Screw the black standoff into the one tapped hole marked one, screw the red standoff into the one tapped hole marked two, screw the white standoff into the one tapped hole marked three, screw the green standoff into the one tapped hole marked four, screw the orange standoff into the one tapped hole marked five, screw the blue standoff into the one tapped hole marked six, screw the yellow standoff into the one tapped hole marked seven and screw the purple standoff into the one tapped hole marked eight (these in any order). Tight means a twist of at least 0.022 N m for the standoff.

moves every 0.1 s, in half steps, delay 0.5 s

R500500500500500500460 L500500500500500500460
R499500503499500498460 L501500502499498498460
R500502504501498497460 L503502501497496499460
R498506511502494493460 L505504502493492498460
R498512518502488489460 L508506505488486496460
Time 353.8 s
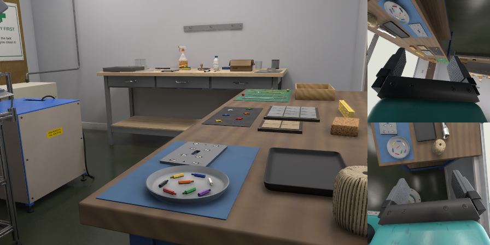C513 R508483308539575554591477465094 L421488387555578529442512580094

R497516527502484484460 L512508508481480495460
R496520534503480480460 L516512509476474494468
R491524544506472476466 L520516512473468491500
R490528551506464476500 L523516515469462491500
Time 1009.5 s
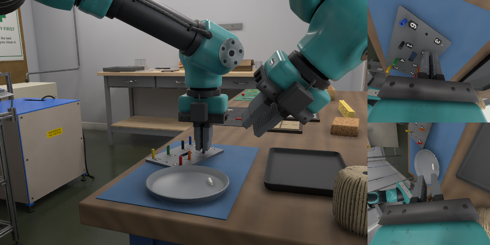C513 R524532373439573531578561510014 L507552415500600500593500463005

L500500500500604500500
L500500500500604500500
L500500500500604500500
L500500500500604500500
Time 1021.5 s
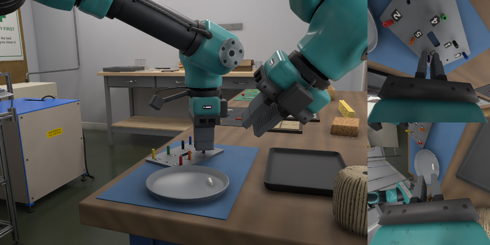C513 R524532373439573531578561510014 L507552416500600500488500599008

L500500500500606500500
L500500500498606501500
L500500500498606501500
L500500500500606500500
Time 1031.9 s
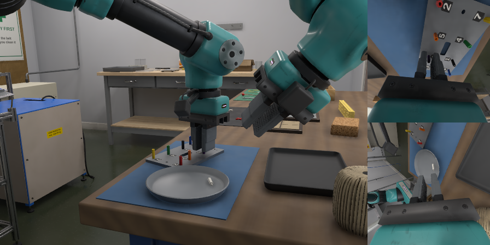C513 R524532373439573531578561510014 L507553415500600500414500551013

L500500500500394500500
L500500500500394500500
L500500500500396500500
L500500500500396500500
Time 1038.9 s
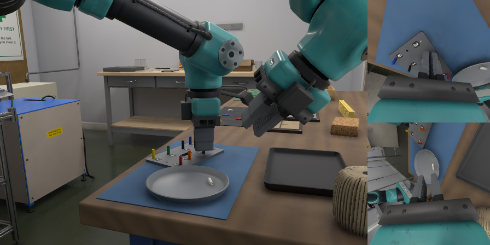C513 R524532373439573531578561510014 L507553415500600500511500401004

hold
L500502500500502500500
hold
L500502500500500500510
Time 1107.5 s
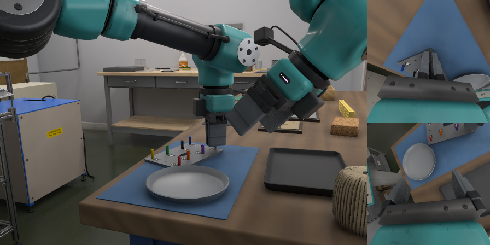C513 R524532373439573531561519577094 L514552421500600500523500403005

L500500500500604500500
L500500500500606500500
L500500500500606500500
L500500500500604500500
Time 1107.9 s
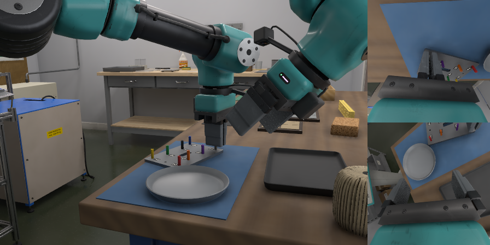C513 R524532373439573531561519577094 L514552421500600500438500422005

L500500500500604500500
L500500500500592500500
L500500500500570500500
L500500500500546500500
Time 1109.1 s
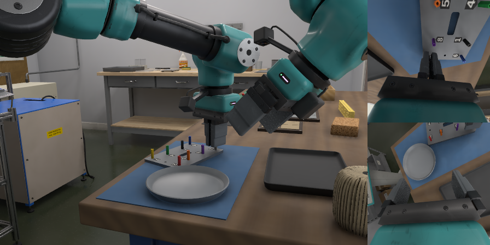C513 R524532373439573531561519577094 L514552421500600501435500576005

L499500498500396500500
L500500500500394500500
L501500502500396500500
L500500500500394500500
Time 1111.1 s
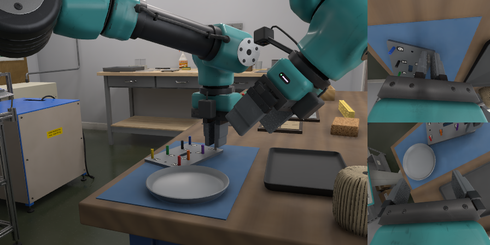C513 R524532373439573531561519577094 L514552421500600500588500452013

L500502500500394500500
L500500500500394500500
L500500500500394500500
L500500500500396500500
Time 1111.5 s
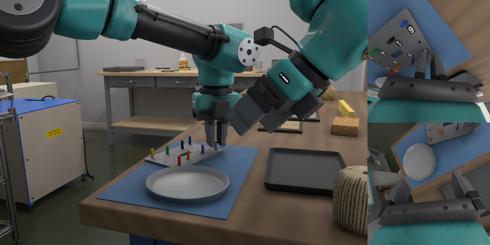C513 R524532373439573531561519577094 L514552421500600500596500529013

L500500500500414500500
L500500500500438500496
L500500500500478500500
L500500500500520500497
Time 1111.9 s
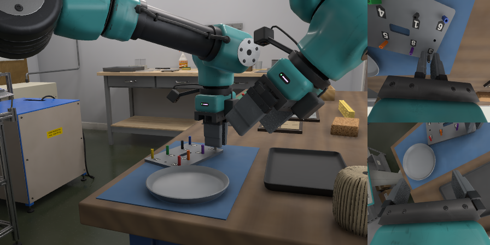C513 R524532373439573531561519577094 L514552421500600500546500589013

L500500500502560499500
L500500500502588499500
L500500500500602500500
L500500500500606500497
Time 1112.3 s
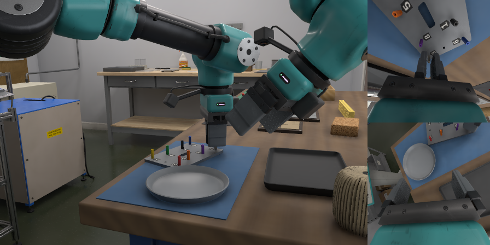C513 R524532373439573531561519577094 L514552421500600500483500599008

L500500500500606500500
L500500500500604500500
L500500500500606500504
L500500500500604500500
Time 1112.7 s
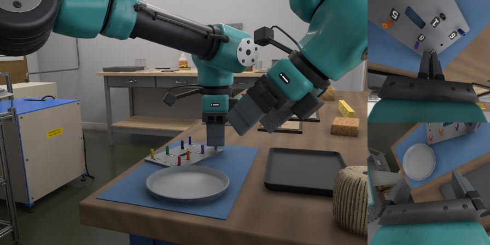C513 R524532373439573531561519577094 L514552421501600501521499598005

L500500500500604500500
L500500500500606500500
L500500500501606502500
L500500500501606502500
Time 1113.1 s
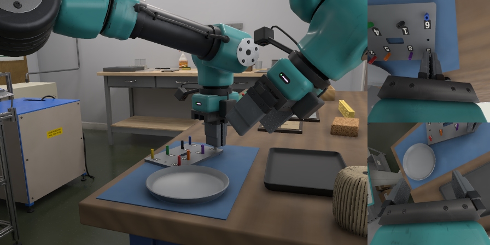C513 R524532373439573531561519577094 L514552421501600500579499561004

L500500500500606500500
L500500500500606500500
L500500500500606500500
L500500500500606500500
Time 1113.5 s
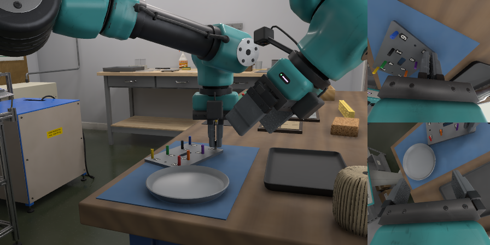C513 R524532373439573531561519577094 L514552421501600500599499487004

L500500500500606500500
L500500500500604500500
L500500500500604500500
L500500500500606500500
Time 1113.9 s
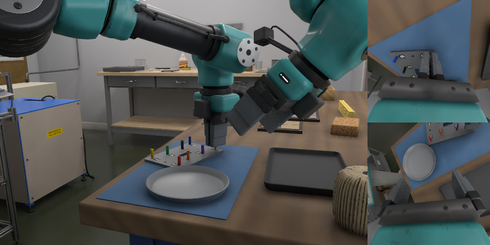C513 R524532373439573531561519577094 L514552421500600500551500414004

L500500500500604500500
L500500500500606500500
L500500500500606500500
L500500500500604500500
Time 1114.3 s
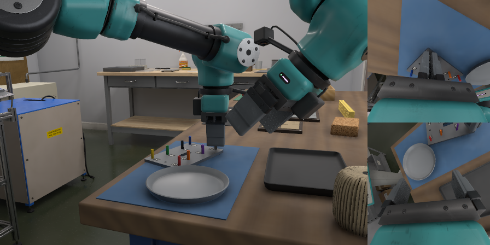C513 R524532373439573531561519577094 L514552421501600500484500401004

L500500500500606500500
L500500500500606500500
L500500500500604500500
L500500500500594500500
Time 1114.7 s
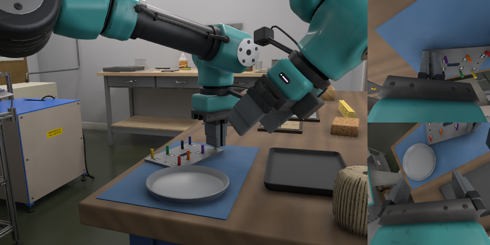C513 R524532373439573531561519577094 L514552421500600500413500451004

L500500500500570500500
L500500500500542500500
L500500500500518500500
hold
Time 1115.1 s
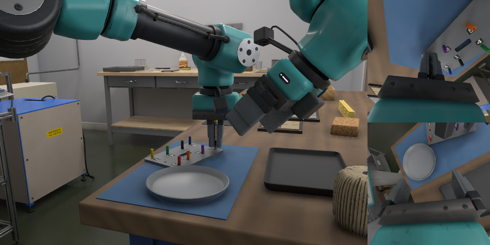C513 R524532373439573531561519577094 L514552421500600500404500528004

hold
L500500500500480500510
L500500500500458500508
L500500500500430500500
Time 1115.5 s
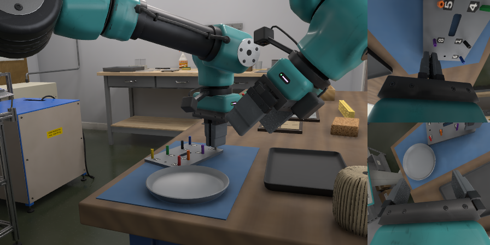C513 R524532373439573531561519577094 L514552421500600500431500572004

L500500500500406500500
L500500500500398500500
L500500500500394500500
L500500500500394500500
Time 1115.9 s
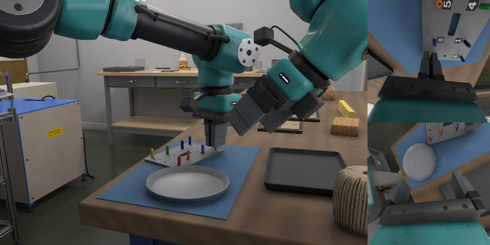C513 R524532373439573531561519577094 L514552421500600500430500571008

L500500500500396500500
L500500500500396500500
L500500500500396500500
L500500500500396500500
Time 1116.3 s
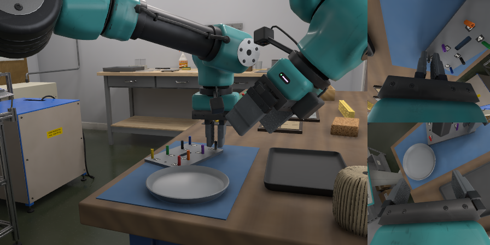C513 R524532373439573531561519577094 L514552421500600500401500515012

L500500500500394500500
L500500500500394500500
L500500500500394500500
L500500500500396500500
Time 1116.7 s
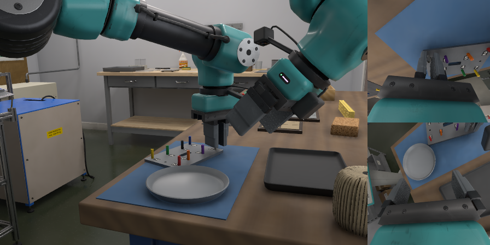C513 R524532373439573531561519577094 L514552421501600500415500448012

L500500500500396500500
L500500500500396500500
L500500500500396500500
L500500500500394500500
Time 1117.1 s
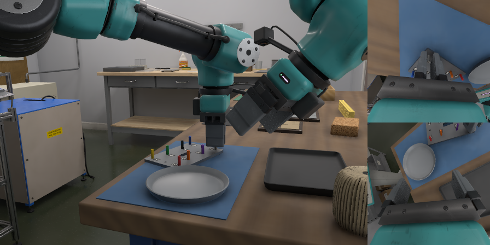C513 R524532373439573531561519577094 L514552421501600500488500401012

L500500500500396500500
L500500500500394500500
L500500500500396500500
L500500500500396500500
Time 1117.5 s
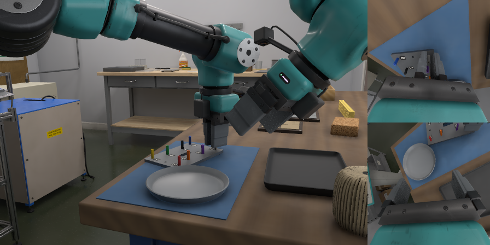C513 R524532373439573531561519577094 L514552421500600501562500422012

L500500500500396500500
L500500500500396500500
L500500500500396500500
L500500500500396500500
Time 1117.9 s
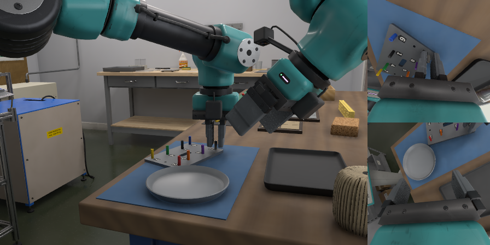C513 R524532373439573531561519577094 L514552421500600501600500490012

L500500500500396500500
L500500500502396499500
L500500500502412499500
L500500500500438500496
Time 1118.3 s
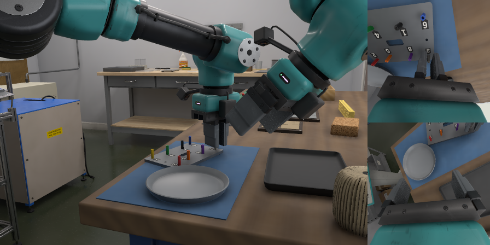C513 R524532373439573531561519577094 L514552421500600500577500564012

L500500500500478500500
L500500500500520500500
L500500500500558500497
L500502500500588500500
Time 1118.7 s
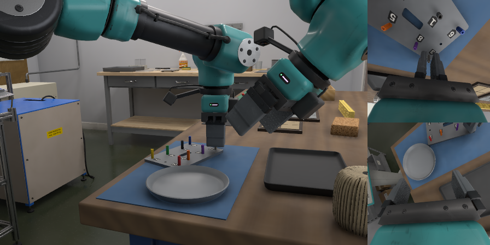C513 R524532373439573531561519577094 L514552421500600500518500598012

L500502500500604500500
L500502500500606500500
L500502500500606500500
L500502500500604500504
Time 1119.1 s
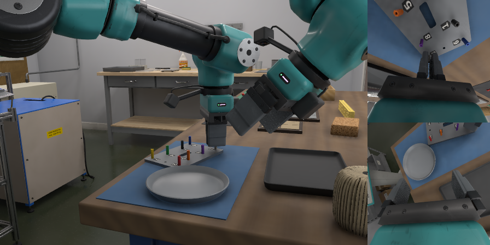C513 R524532373439573531561519577094 L514552421500600500489500599007

L500502500498604501500
L500502500498604501500
L500502500500604500500
L500502500500606500500
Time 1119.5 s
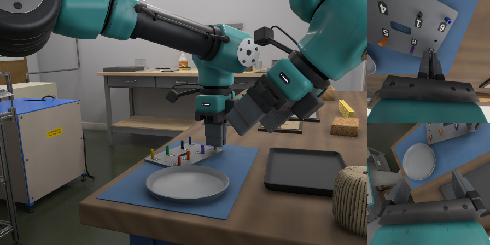C513 R524532373439573531561519577094 L514552421500600501558499582005

L500502500500604500500
L500502500500604500500
L500502500500606500500
L500502500500604500500
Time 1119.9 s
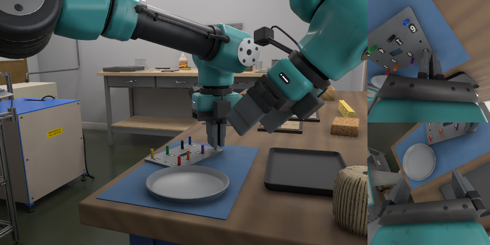C513 R524532373439573531561519577094 L514552421500600500599500516005

L500502500500606500500
L500502500500606500500
L500502500500602500500
L500502500500604500500
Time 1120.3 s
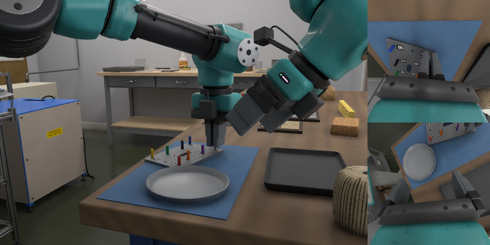C513 R524532373439573531561519577094 L514552421500600500586500449005

L500502500500606500500
L500502500500606500500
L500502500500604500500
L500502500500604500500
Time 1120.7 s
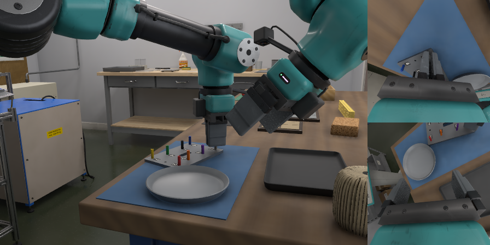C513 R524532373439573531561519577094 L514552421500600500513500401005

L500502500500604500500
L500502500500606500500
L500502500500606500500
L500502500500606500500
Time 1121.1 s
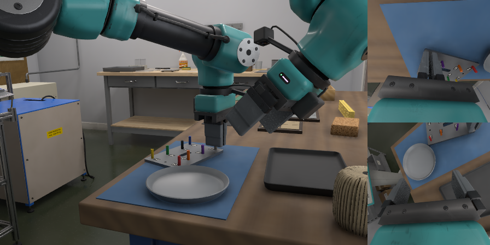C513 R524532373439573531561519577094 L514552421500600500438500421005

L500502500500606500500
L500502500500592500500
L500502500500570500500
L500502500500542500500
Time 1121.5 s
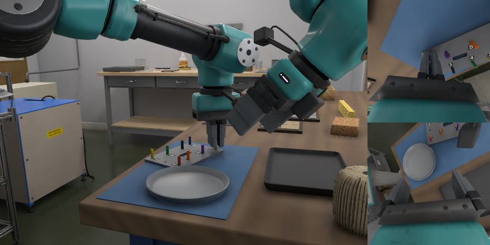C513 R524532373439573531561519577094 L514552421500600500401500488005

L500502500500518500500
hold
L500502500500500500500
hold
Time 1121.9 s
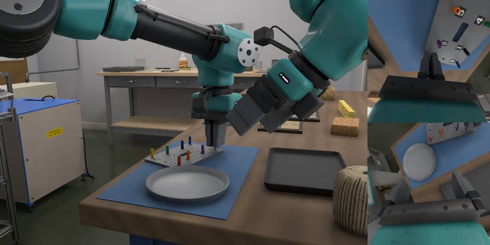C513 R524532373439573531561519577094 L514552421500600500421500561005

L500502500500490500510
L500502500500472500507
L500500500500446500500
L500498500500418500500
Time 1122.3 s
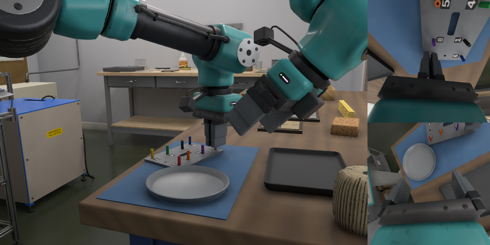C513 R524532373439573531561519577094 L514552421500600500434500575005

L500498500500402500500
L500500500500396500500
L500500500500396500500
L500500500500394500500
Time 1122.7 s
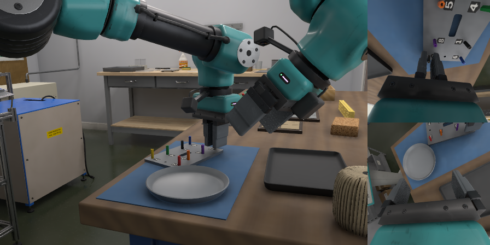C513 R524532373439573531561519577094 L514553421500600500428500569013

L500500500500394500500
L500500500500394500500
L500500500500396500500
L500500500500394500500
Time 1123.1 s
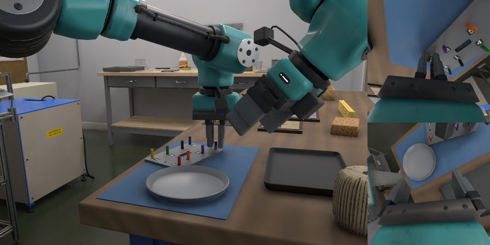C513 R524532373439573531561519577094 L514552421500600500400500508012

L500500500500396500500
L500500500500396500500
L500500500500394500500
L500500500500396500500
